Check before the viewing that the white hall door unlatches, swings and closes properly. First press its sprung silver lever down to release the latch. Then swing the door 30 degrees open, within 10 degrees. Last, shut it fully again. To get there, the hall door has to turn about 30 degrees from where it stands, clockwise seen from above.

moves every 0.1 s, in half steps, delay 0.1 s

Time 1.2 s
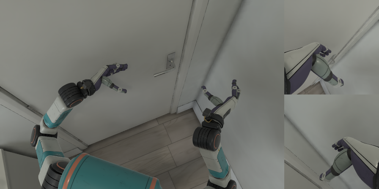C568 R556707338485530594598493518093t515490622i521603619m504605623r487605619l472601598e563763248 L466717352593538496498494400093t515510622i521397619m504395623r487394619l472399598e373760301

hold
Rt507504501i500503499m500501500
Rt534523501i501509496m500510498r500504498
Rt556553489i503523487m500522492r498514493l497504497
Rt551578469i505529479m500531485r497523486l494509493
Rt515587455i504526478m501534477r496529478l491515487
Rt488564462r497520483l492515485
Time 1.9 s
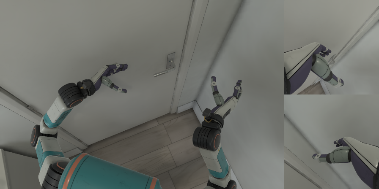C568 R556707338485530594598493518073t571537613i524625607m504626616r486619613l469606596e563763248 L466717352593538496498494400093t515510622i521397619m504395623r487394619l472399598e373760301

Rt478535479i501503496m500509492l495506494
Ri500497503m500499500r499505494l498502497
Rt494503500i499484512m500491508r500499501l499499501
Rt501498502i498467516m500473516r501484511l500496504
Rt504495504i498458511m500457515r502465517l503478512
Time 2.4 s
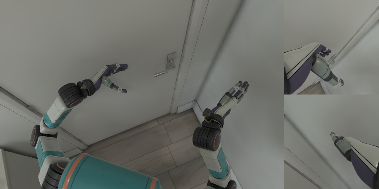C568 R556707338485530594598493518022t559602575i526633599m504644602r483640595l461618584e563763248 L466717352593538496498494400093t515510622i521397619m504395623r487394619l472399598e373760301

Rt505495503m500459508r503460513l505466512
Rt505496501i499485500m500474501r502466504l505468507
Rt503498500i499493499m500489499r501480500
Rt502499501m500494499r501489499
Ri500496499m500495499r500494500l501494499
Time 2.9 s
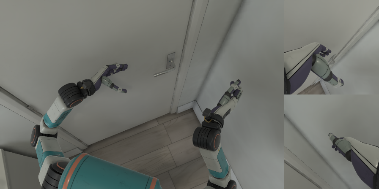C568 R556707338485530594598493518000t564596578i524591611m505596617r486591611l466581597e563763248 L466717352593538496498494400093t515510622i521397619m504395623r487394619l472399598e373760301

R495506504499498498500i499487498m500485498r501486498l502487497 L499508498498500501500
R486516509500496494500i499485497m500483497r501484497l502485497 L501520497496500501500
R471532520502492487500i499485496m500484496r501485496l502488497 L501540497493498504500
R456550533502488480500i500497499m500496499r500497499l500497499 L503564495488496508500
R446562541503484476500i500496499m500496499r500496499l500497499 L501582489484496509500
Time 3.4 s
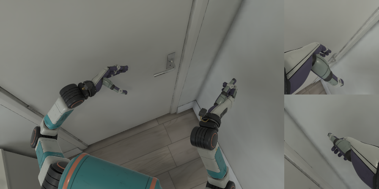C568 R553711340484530594597487521000t565596580i522575607m505577613r487572608l469565594e562766246 L466722352592539496499491400093t515510622i521397619m504395623r487394619l472399598e373762299

R441566545501482472500t499500500i500496498m500496498r500496498l500497499e489520472 L499592485480496511500
R441566545501480470500i500495498m500495498l501497499e492514477 L499596479480496511500
R443566544503480470500t499500500i500495498m500494497r501495498l501497499e492514484 L498598475480496511500
R445564544503480472500t500499500i500498500m500498499r500498499l501498499e491512492 L496596470480496511500
R446560541501480472500l500498499e493506498 L493594466481496513500
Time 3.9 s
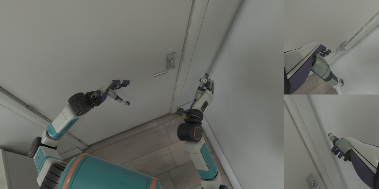C568 R537729352477534591585462536000t564596580i522568605m505571611r487566606l470561593e558771240 L466748347588546492505474404093t515510622i521397619m504395623r487394619l472399598e370768287

R448554540501480470500 L491592461481496513500
R452552539503480470500t501500500 L490590457481498513500
R456550538503480470500 L488586451481498513500
R458546537501480470500 L487584447481496513500
R461542534501480472500 L486582444481496513500
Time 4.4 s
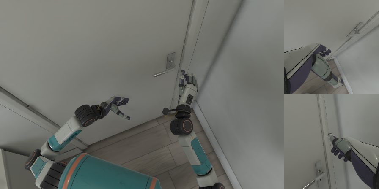C568 R523745364470540587563440549000t565595580i522568605m505570610r487565605l470559592e556772242 L463773336583554485511458410093t515510622i521397619m504395623r487394619l472398598e367771273

R463538533503480472500e505486522 L485578442481498513500
R465536533503480470500 L484574438481498513500
R468532532501482470500 L482572434481498513500
R470530529501482470500 L480570429481498513500
R472526528501480470500 L478564427483498512500
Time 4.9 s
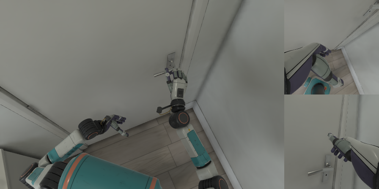C568 R513756373467548581534425557000t565596580i522568605m505570610r487565605l470559592e556769248 L459795319577560477520444420093t515510622i521397619m504395623r487394619l472398598e364772258

R473524528501480470500 L477560423483498512500
R477522525501480470500 L478556421481498513500
R478518522503480472500 L480548427483500512500
R482514523503480472500 L482538439487500511500
R484510520501482472500 L485526454490500508500e491488480
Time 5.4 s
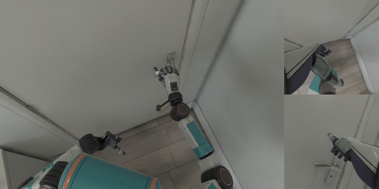C568 R506763380468556576500419559000t565596580i522568605m505570610r487565605l470559592e559761257 L453812298570563468528434430093t515510622i521397619m504395623r487394619l472398598e361768243

R489506516500484475500 L490516470493500504500e492490490
R492506513501488483500 L496508482495500504500
R494504513499494492500 L499502492
R495502510499498496500 L499500498
hold
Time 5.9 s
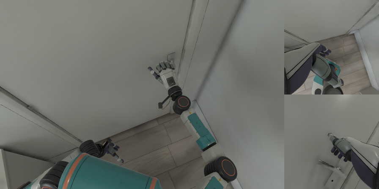C568 R503766385469561573477421557000t565596580i522568605m505570610r487565605l470559592e561753265 L450816290568564464531431435093t515510622i521397619m504395623r487394619l472398598e360766239

hold
hold
hold
R494504508
R489514518
R487532519
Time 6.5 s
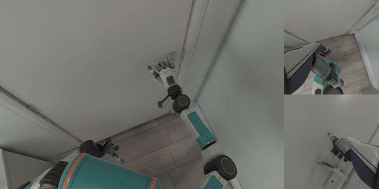C568 R502766386470562573476421557000t565596580i522568605m505570610r487565605l470559592e560752266 L450816290567565464531431435093t515510622i521397619m504395623r487394619l472398598e360766239

R492548513i500496498m500495498r501495498l501496498
R496552506i499488492m500486492r501487492l502490493
R499546503m500487491r501487492l501490493
R499542503i500489491m500488490r501489491l501491492
R501540502501502497500i500488490m501487489r501488489l499501501
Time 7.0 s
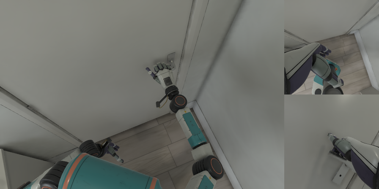C568 R500777390469562573476421557000t565596580i521558599m505558604r488554599l471552587e549761266 L450816290567565464531431435093t515510622i521397619m504395623r487394619l472398598e360766239

R503532503508500485500i500488489m501487488r500488488
R508526504512500473500i500488487m500487486r500488486
R515530506512502466500i500499499m500499499r500499499l500499499
R517532507514502466500i500500499m500500499r500500499l500499499
R521532506514500466500i500500498m500500498r500500499l501498499
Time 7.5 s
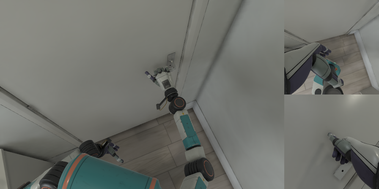C568 R501785391480561577463423551000t566595579i522542584m505541587r489539583l471552588e542767265 L450816290568565464531431435093t515510622i521397619m504395623r487394619l472398598e360766239

R521530508514500466500i500499497m500499497r500499498l500498498
R523528507515502468500i500498496m500498496r500499497
R526528508515502468500i500499496m500499496r500499497l500498498
R528526510514502466500i500498495m500498495r500498496l501498498
R528524510513502468500i500498495m500498495r500498496
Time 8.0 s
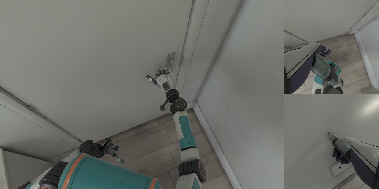C568 R506791393498553585439432541000t566595579i522543582m505541585r489540582l471549585e535770265 L450816290568565464531431435093t515510622i521397619m504395623r487394619l472398598e360766239

R526520508511500475500i500498495m500498495r500498496l500498498
R521516506509500482500i500499495m500499495r500499496e478506503
Ri500499495m500499495r500499496l500498498e483506499
R513508500501502497500i500499495m500499495r500499496
Rm500499495r500499496l500499498
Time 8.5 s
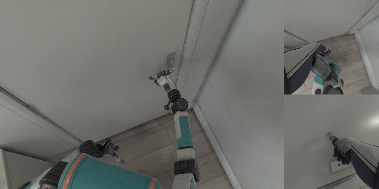C568 R510794395508545589427442536000t566595579i522541578m505539578r489538577l471547582e531771266 L450816290568564464531431435093t515510622i521397619m504395623r487394619l472398598e360767239

Ri500499495m500499495r500499496l500499498
Rm500499494r500499496
R515506493i500499495r500499496l500499498
R519506481502504499500m500499494r500499496l500499498
R527506460502508499500r500499496l500499498
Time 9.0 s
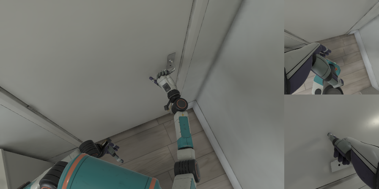C568 R510794395509545589427443537000t566595579i521540577m505536574r489536574l472546580e531772265 L450816290568564464531431435093t515510622i521397619m504395623r487394619l472398598e360766239

R533506441500510500500i500499495m500500494r500499496l500499498
R537506420501514502500m500500494r500499496l500499498
R537506408503516501500r500499496l500499498
R536504399503516501500i500499495m500500494r500499496l500499498
R531504397503516501500r500499496l500499498
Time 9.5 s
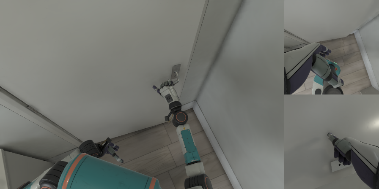C568 R516794377519546587431443545000t566595579i521539575m505533571r489534572l472544577e544777247 L450816290568564464531431435093t515510622i521397619m504395623r487394619l472398598e360766239

R527504398503518501500i500499495m500500494r500500496l500499498
R524502401503518501500r500500496l500499498
R522502400503518501500i500499495m500500494r500500496l500499498e498514399
R519502399503518501500e491510398
R515502398503518501500i500499495m500500494r500500496l500499498
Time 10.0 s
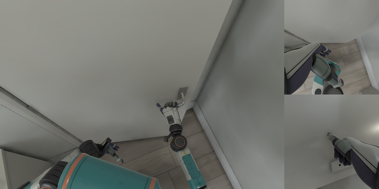C568 R521795349533546583439443555000t567595579i521537573m505532568r489533571l472543574e552779221 L450816290568564464531431435093t515510622i521397619m504395623r487394619l472398598e360767239

R512502397503518501500r500500496
R508502398503518501500i501500495m500501494r500500496
R505502401503518501500i501500495m500501494r500500496l500499498e470494403
R504502417503514501500r500500496e475488418
R505500433503512501500i500500495m500501494r500500496e478488434
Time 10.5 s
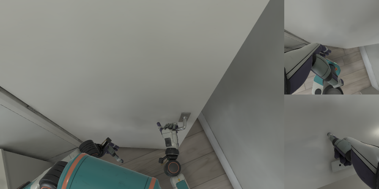C568 R521795321546546576449443565000t567594579i522536571m506530565r489532569l472542573e546780194 L450816290568564464531431435093t515510622i521397619m504395623r487394619l472398598e360766239

R506500456503510501500i500500495r500500496
R508500474503506501500m500501495r500500496l500499498
R511500490i500500495m500501495r500500496
Rm500501495r500500496
Ri500500495m500501495r499500496
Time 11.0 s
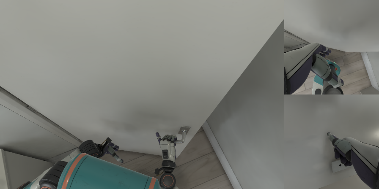C568 R519795309551545573453444568000t568594579i522534570m506529562r489531567l472541572e541778183 L450816290568564464531431435093t515510622i521397619m504395623r487394619l472398598e360767239

Ri500500495m500501495r499500496l501499498
R514500504m500501495r500500496
R515500512i500500495m500501495r500500496
R516500524503496501500m500501495r500500496l500499498
R520500546503492503500i500500495m500501495r500500496
R520500567503490503500r500500496
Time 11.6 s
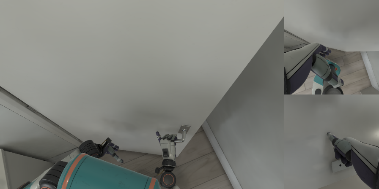C568 R520795311551545573452444568000t569594579i521533567m506528559r489529564l473539571e542778185 L450816290568564464531431435093t515510622i521397619m504395623r487394619l472398598e360766239

R521500588503486501500i500500495r500500496l500499498
R519500603503484501500r500500496e533506592
R517502608503482503500i501500495r500501496e529502600
R513502608503482503500r500501496l500499498
R510500606503482501500
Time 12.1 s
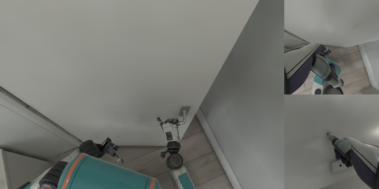C568 R521795334540545580444443560000t569593579i521532565m506528558r489528561l473538569e549780206 L450816290568564464531431435093t515510622i521397619m504395623r487394619l472398598e360766239

R506500606503482501500i500500495r500501496
R502500607503484503500r500501496l500499498
R497500606501484504500
R493500606501482504500i500501495r500501496
R490500604503482503500l500499498
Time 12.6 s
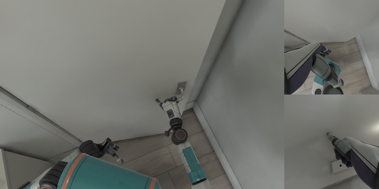C568 R519795362527546585435444551000t569593579i522531564m506527558r489528560l473537568e551778233 L450816290568564464531431435093t515510622i521397619m504395623r487394619l472398598e360766239

R489502601503484501500r499501496
R489502592503484501500
R489502580501486504500r500501496l500500498
R489502569501490504500r500501496
R493502555503492503500
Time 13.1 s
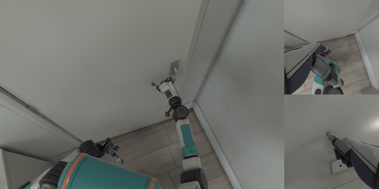C568 R513795388513546588427444540000t569593579i522531564m506527558r489527559l473536567e537774258 L450816290568564464531431435093t515510622i521397619m504395623r487394619l472398598e360766239

R496502544503494503500r500501496
R501502529503496503500
R504502518501498504500t496502501m500501496
R501500510499500509500i500503509m500503512r500503511l500503505
R496496508497502516500i500517529m499517536r500516532l499510516
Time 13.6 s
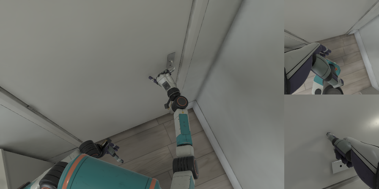C568 R509795397507546589425443535000t570593579i522531564m506527557r489527558l473536567e529769269 L450816289568565464531431434093t515510622i521397619m504395623r487394619l472398598e360766239

R493490504493502523500i500529536m499538550r499532541l497521523
R489486504489502529500t495503500i500528528r498533534l497520519
R489482504487504532500t494503500m500526519r499520515l498514510
R489480504485504532500t493503500i501512506m500512506r499511506
R491480503485502532500m500507502
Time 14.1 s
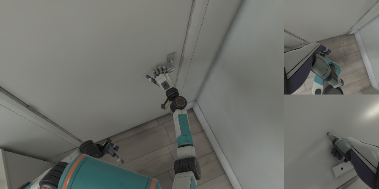C568 R505792395496553585438432539000t568594579i522561602m505564608r488560603l470558591e532769268 L450816290568565464531431435093t515510622i521397619m504395623r487394619l472398598e360766239

R491478503485502532500t494502501m500505501r500504502
R491478505484502533500t495502501m500505502
R492476503485500532500m500506502
R499476496485502532500
R503476489485504530500m500506502
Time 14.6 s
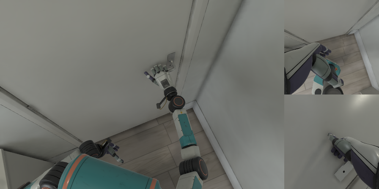C568 R500786393480559578460423549000t564595580i522568605m505568610r488565605l470559592e537768267 L450816290568565464531431435093t515510622i521397619m504395623r487394619l472398598e360766239

R506482487487504525500
R507490489491502518500m500499500
R505492496495500510500m500497499l500500499
R502496499
R500498500t499501500
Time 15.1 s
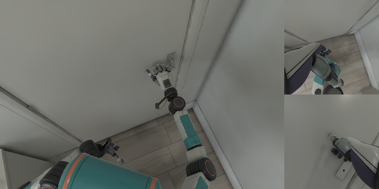C568 R500783390471562573476421557000t562597580i522568605m505572611r488565605l470559592e545765265 L450816290567565464531431435093t515510622i521397619m504395623r487394619l472398598e360766239

Rt500500501m500499500
Rt501500501
hold
hold
R503498501t500500499
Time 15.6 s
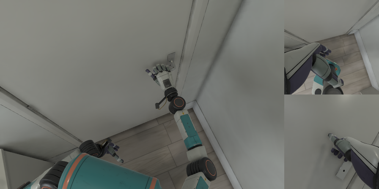C568 R500782390470562573476421557000t563596581i522568605m505570611r488565605l470559591e545765265 L450816290567565464531431435093t515510622i521397619m504395623r487394619l472398598e360766239

hold
hold
hold
Rt501499500
R500494500t501499500
R499486498t501499500
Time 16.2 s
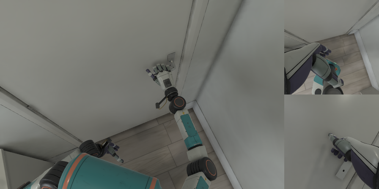C568 R500782390470562573476421557000t563596580i522568605m505570611r488565605l470559591e545765265 L450816290567565464531431435093t515510622i521397619m504395623r487394619l472398598e360766239

R499472498
R499456498
R503444495
R504442488
R511446471i500510503m500511504r499510504l499508503e561452492
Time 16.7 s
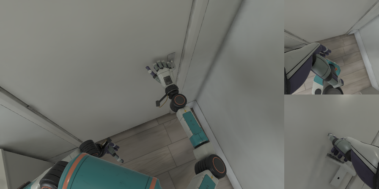C568 R501772389470562573476421557000t564596579i522568605m505570611r488565605l470559591e553758267 L450816290568564464531431435093t515510622i521397619m504395623r487394619l472398598e360766239

R519452449i501517505m500517505r499520505l497517505e569456473
R528466432i501517504m500517504r499519504e569468454
R532480420i501512502m500513502r499512502e561482437
R535492415e554492427
R535498415m500504500l500501500e548498421
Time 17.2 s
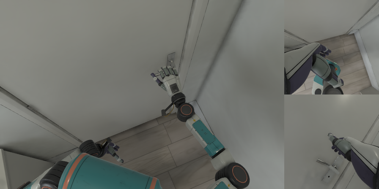C568 R507762373471562573476421557000t564595579i523587610m505590616r487586611l467576596e570748258 L450816290567564464531431435093t515510622i521397619m504395623r487394619l472398598e360766239

R534504419e539502422
R532504426e530504425
R524504439e521504436
R516502459e513502456
R508502479e507500477
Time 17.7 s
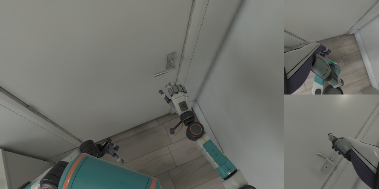C568 R515763353470562573476421557000t564595579i524589610m505593616r486587611l467576596e580749237 L450816290567565464531431435093t515510622i521397619m504395623r487394619l472398598e360766239

R504502492e501500491
Re501500497
hold
hold
hold
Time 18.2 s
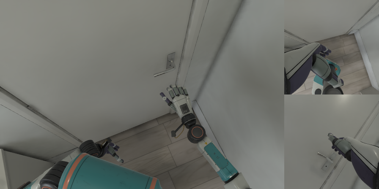C568 R516763351470562573476421557000t564595579i524589610m505593616r486587611l467576596e581749234 L450816290567565464531431435093t515510622i521397619m504395623r487394619l472398598e360767239

hold
hold
hold
hold
hold
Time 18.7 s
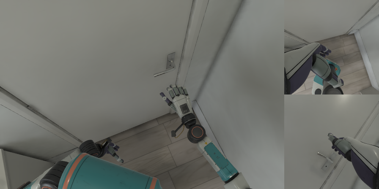C568 R516763351470562573476421557000t564595579i524589610m505593616r486587611l467576596e581749234 L450816290567565464531431435093t515510622i521397619m504395623r487394619l472398598e360766239

hold
hold
hold
hold
hold
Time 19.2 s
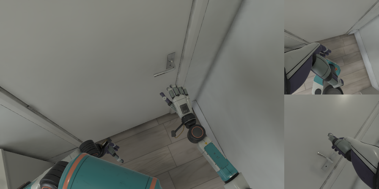C568 R516763351470562573476421557000t564595579i524589610m505593616r486587611l467576596e581749234 L450816290567565464531431435093t515510622i521397619m504395623r487394619l472398598e360766239

done
